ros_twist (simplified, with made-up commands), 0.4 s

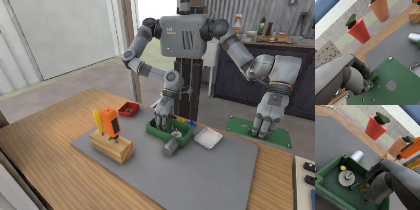R 586 89 59, -1 1 -100, 99 -16 -1, 22, tips 17 28 124, 25 66 125, 6 66 125, -13 40 67. L 615 446 163, 0 0 -100, -99 16 0, 6, tips 18 -37 124, 25 -60 124, 6 -58 124, -13 -38 60. Camera 1143 325 548, -76 -38 -53, -42 91 -4

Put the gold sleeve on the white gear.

right_twist: {linear: {x: -0.001, y: 0.002, z: 0.000}, angular: {x: 0.00, y: 0.00, z: 0.00}}
right_gripper: {position: 0.014}
right_thumb: {thumb_x: 0.001, thumb_y: 0.014, thumb_z: 0.000}
right_index: {index_x: 0.000, index_y: -0.013, index_z: 0.000}
right_middle: {middle_x: 0.000, middle_y: -0.011, middle_z: 0.000}
right_ring: {ring_x: 0.000, ring_y: 0.000, ring_z: 0.000}
left_twist: {linear: {x: 0.000, y: 0.000, z: 0.000}, angular: {x: 0.00, y: 0.00, z: 0.00}}
left_gripper: {position: 0.000}
left_thumb: {thumb_x: 0.000, thumb_y: 0.000, thumb_z: 0.000}
left_index: {index_x: 0.000, index_y: 0.000, index_z: 0.000}
left_middle: {middle_x: 0.000, middle_y: 0.000, middle_z: 0.000}
left_ring: {ring_x: 0.000, ring_y: 0.000, ring_z: 0.000}
